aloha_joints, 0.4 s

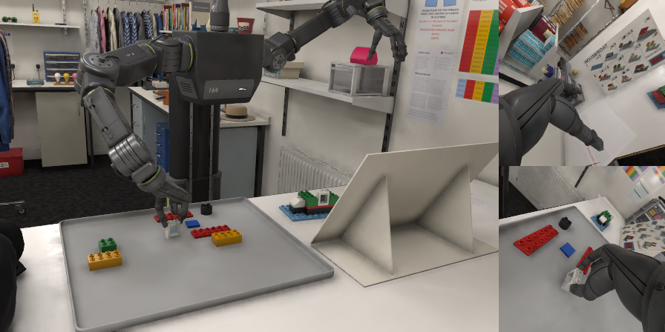R joints 77 62 -106 65 138 -64 -102, 490 -391 45, 0 0 -100, 9 100 0, 14, tips 13 21 104, 17 58 105, 6 37 56, -8 33 51, -18 33 46. L joints -17 124 36 108 102 -63 40, 499 298 424, 0 0 -100, -100 0 0, 81, tips 13 10 103, 18 -89 104, 3 -89 105, -11 -90 102, -24 -88 86. Torso joints 892. Base. Camera 1326 -808 471, -76 58 -29, 59 81 5
[-0.299, 2.157, 0.633, 1.886, 1.787, -1.105, 0.694, 1.00, 0.013, 0.010, 0.103, 0.018, -0.089, 0.104, 0.003, -0.089, 0.105, -0.011, -0.090, 0.102, -0.024, -0.088, 0.086, 1.343, 1.088, -1.850, 1.133, 2.413, -1.121, -1.782, 0.18, 0.013, 0.021, 0.104, 0.017, 0.058, 0.105, 0.006, 0.037, 0.056, -0.008, 0.033, 0.051, -0.018, 0.033, 0.046, 0.892, 0.000, 0.000, 0.000]

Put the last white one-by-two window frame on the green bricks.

[-0.299, 2.156, 0.632, 1.887, 1.787, -1.105, 0.694, 1.00, 0.013, 0.010, 0.103, 0.018, -0.089, 0.104, 0.003, -0.089, 0.105, -0.011, -0.090, 0.102, -0.024, -0.088, 0.086, 1.380, 1.111, -1.846, 1.170, 2.391, -1.139, -1.744, 0.00, 0.018, 0.049, 0.093, 0.017, 0.030, 0.093, 0.006, 0.038, 0.052, -0.008, 0.034, 0.048, -0.018, 0.034, 0.043, 0.892, 0.000, 0.000, 0.000]
